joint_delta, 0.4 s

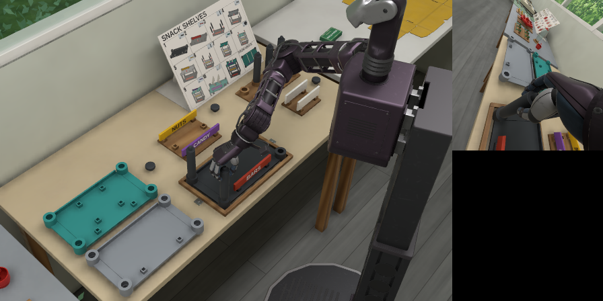R joints 62 27 -98 116 26 -60 60, 401 60 144, 1 2 -100, 73 69 2, 21, tips 13 23 104, 20 57 105, 5 57 105, -9 36 47, -18 35 43. Torso joints 792. Base. Camera -23 1121 1405, 26 -65 -71, -93 -38 1

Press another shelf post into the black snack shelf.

R504498488495494508510485t501515496i499492498m500492498r500500500l500500500 T501 B500500500
